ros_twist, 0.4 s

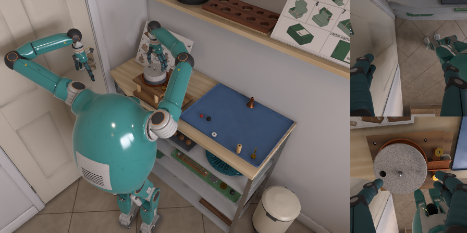R 495 50 241, 1 0 -100, -28 -96 0, 100, tips 0 -59 146, 12 58 146, -12 58 147. L 251 378 239, 0 -1 -100, -35 -94 1, 126, tips 0 75 145, 12 -74 147, -12 -74 147. Base. Camera -657 -621 1198, 62 30 -73, 43 -90 0

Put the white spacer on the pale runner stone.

right_twist: {linear: {x: -0.072, y: -0.189, z: 0.004}, angular: {x: 0.02, y: 0.00, z: 0.08}}
right_gripper: {position: 0.073}
right_thumb: {thumb_x: 0.000, thumb_y: 0.008, thumb_z: 0.000}
right_index: {index_x: 0.000, index_y: -0.034, index_z: 0.000}
right_middle: {middle_x: 0.000, middle_y: -0.032, middle_z: 0.000}
left_twist: {linear: {x: 0.000, y: 0.000, z: 0.000}, angular: {x: 0.00, y: 0.00, z: 0.00}}
left_gripper: {position: 0.126}
left_thumb: {thumb_x: 0.000, thumb_y: 0.000, thumb_z: 0.000}
left_index: {index_x: 0.000, index_y: 0.000, index_z: 0.000}
left_middle: {middle_x: 0.000, middle_y: 0.000, middle_z: 0.000}
cmd_vel: {linear: {x: 0.000, y: 0.000}, angular: {z: 0.000}}
